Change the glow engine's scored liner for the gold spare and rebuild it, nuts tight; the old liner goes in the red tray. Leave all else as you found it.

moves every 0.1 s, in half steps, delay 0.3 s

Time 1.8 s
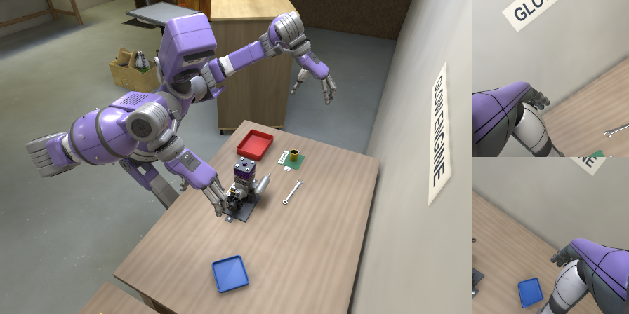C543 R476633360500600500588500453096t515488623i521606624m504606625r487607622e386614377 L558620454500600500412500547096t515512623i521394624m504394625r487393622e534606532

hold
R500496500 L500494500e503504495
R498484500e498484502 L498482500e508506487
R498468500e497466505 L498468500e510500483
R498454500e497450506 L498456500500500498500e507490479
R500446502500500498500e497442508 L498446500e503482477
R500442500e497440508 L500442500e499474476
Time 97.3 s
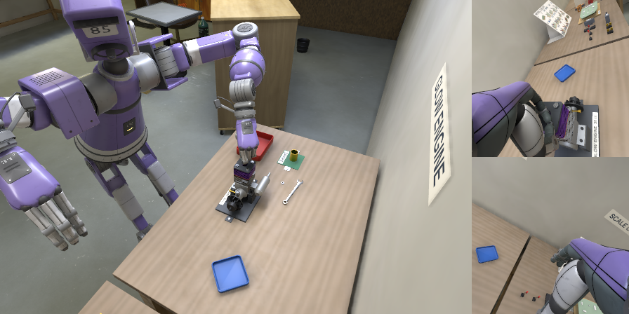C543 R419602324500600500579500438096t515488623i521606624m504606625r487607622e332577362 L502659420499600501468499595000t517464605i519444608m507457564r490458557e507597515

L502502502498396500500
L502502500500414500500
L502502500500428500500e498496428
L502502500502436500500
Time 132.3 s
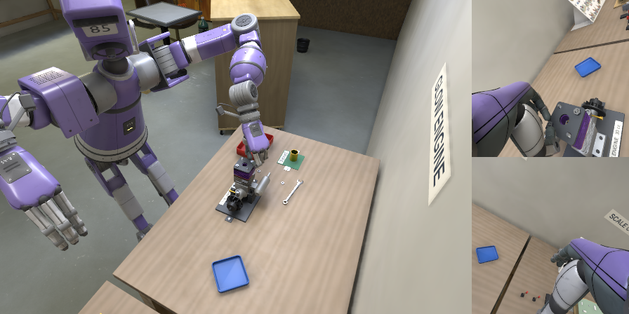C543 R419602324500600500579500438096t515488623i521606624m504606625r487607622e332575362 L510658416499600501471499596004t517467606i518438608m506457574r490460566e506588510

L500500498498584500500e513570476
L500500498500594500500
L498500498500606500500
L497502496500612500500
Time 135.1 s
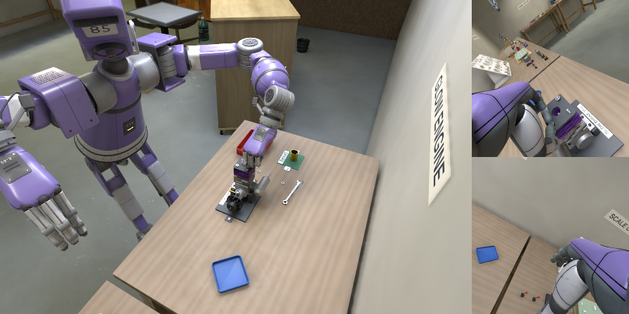C543 R419602324500600500579500438096t515488623i521606624m504606625r487607622e332575362 L510659414501600501544498590000t518464606i520444608m506457568r490460560e509602507

L498504502502424500500e499486506
L498504502502418500500
L498504502500414500500m500499499r500499499
L498504502500404498500
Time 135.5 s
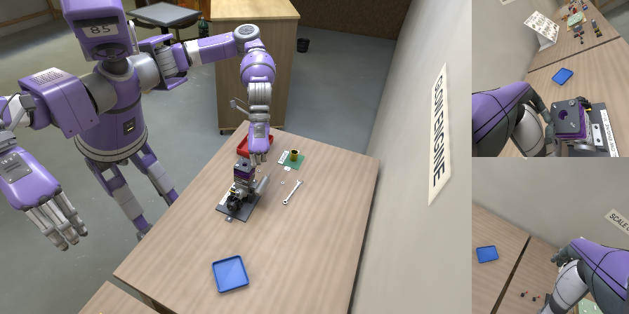C543 R419602324500600500579500438096t515488623i521606624m504606625r487607622e332576362 L510658415499600501486499599000t518464606i519444608m506456564r490458557e507595512

L498504500500398498500
L498504500500390498500e504486409
L498504500502386500500
L498504498502384500500e493490388
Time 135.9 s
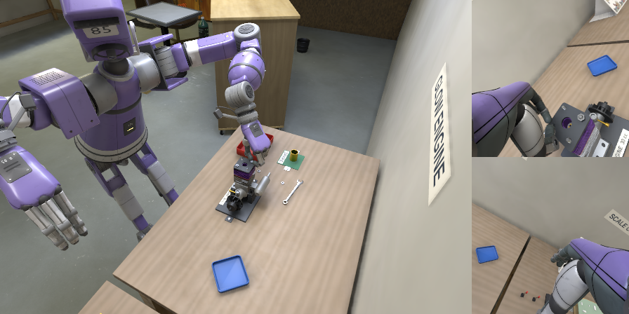C543 R419602324500600500579500438096t515488623i521606624m504606625r487607622e332576362 L510658416499600500429499570000t517464606i519444608m506455563r490457556e508595504

L498504498502386500500
L498504498504386497500e480498394
L497504496504388499500e468472401
Re502500500 L497504496502386500500e457456409
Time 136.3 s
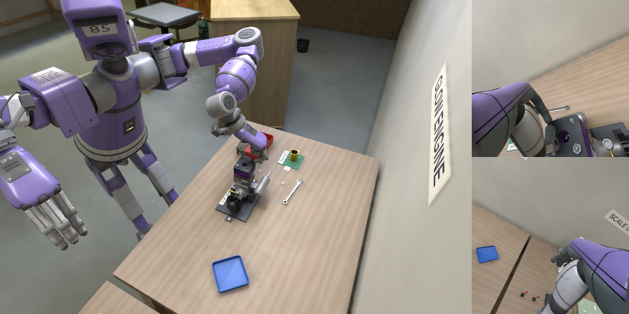C543 R419602324500600500579500438096t515488623i521606624m504606625r487607622e332575362 L510658416498600498401498486000t517465606i519444608m506455563r490457556e507593483

L500504498502388500500e457462421
Re499506496 L500502498502426500500e471478447
L502502498502468500500
hold
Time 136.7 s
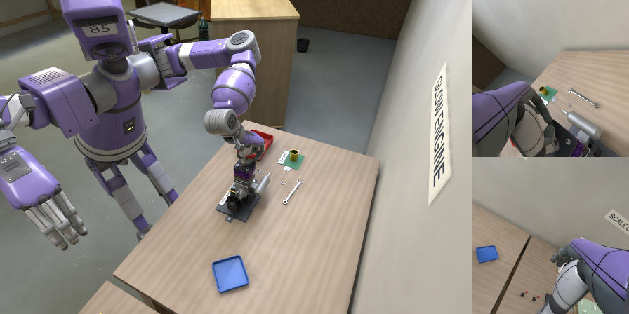C543 R419602324500600500579500438096t515488623i521606624m504606625r487607622e332575362 L509658416500600498434498425000t517465605i519444608m506455563r490457556e500586466

hold
L502504498500502500500t501493497i501507495
L501502496500504500500t501498499i501503498
L502502498500512500500t500501500i500499500
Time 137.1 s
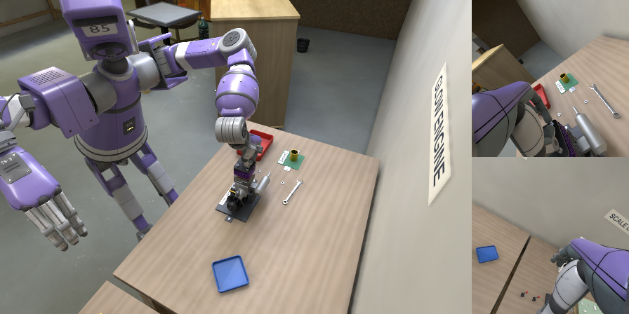C543 R419602324500600500579500438096t515488623i521606624m504606625r487607622e332576362 L509658416500600499454499411000t517464606i519444608m506455563r490457556e498585463

L504500497502528500500t500502500
L504498499502562500500t500503501i500498500
L502496500500596500500t500503500i500497500e511472551
L500496502500612500500t500501500
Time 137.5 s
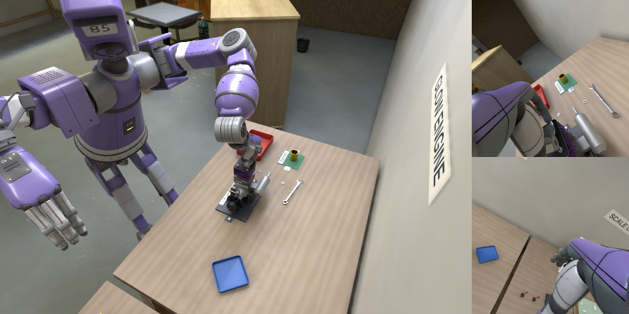C543 R419602324500600500579500438096t515488623i521606624m504606625r487607622e332576362 L509658416500600499448499414001t517465605i519443608m506455563r490457556e499584464

L502498502500614500500i499497500m500501504r500501503e517478580
L504500499500614500500t500500501m500501506r500502506
L502502500500614500500m500500506r500502508
L502500500500612502500m500500506e523530612
